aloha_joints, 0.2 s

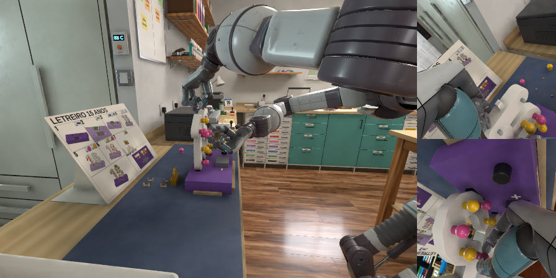R joints 99 54 -86 121 -10 -21 -79, 762 -22 166, 72 52 47, 17 52 -84, 4, tips 22 40 153, 24 73 155, 9 56 79. L joints 130 31 -85 94 74 -70 42, 821 -24 249, 1 0 -100, -91 42 -1, 0, tips 30 -54 100, 26 -61 154, 8 -55 93. Torso joints 388. Base. Camera 683 716 354, 12 -96 -27, -99 -13 0
[2.265, 0.533, -1.489, 1.648, 1.289, -1.222, 0.741, 0.00, 0.030, -0.054, 0.100, 0.026, -0.061, 0.154, 0.008, -0.055, 0.093, 1.728, 0.936, -1.503, 2.118, -0.175, -0.371, -1.381, 0.04, 0.022, 0.040, 0.153, 0.024, 0.073, 0.155, 0.009, 0.056, 0.079, 0.388, 0.000, 0.000, 0.000]

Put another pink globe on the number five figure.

[2.265, 0.533, -1.489, 1.648, 1.289, -1.222, 0.741, 0.00, 0.030, -0.054, 0.099, 0.026, -0.059, 0.154, 0.008, -0.055, 0.093, 1.731, 0.932, -1.504, 2.113, -0.173, -0.370, -1.382, 0.00, 0.023, 0.046, 0.152, 0.025, 0.067, 0.153, 0.009, 0.055, 0.078, 0.388, 0.000, 0.000, 0.000]
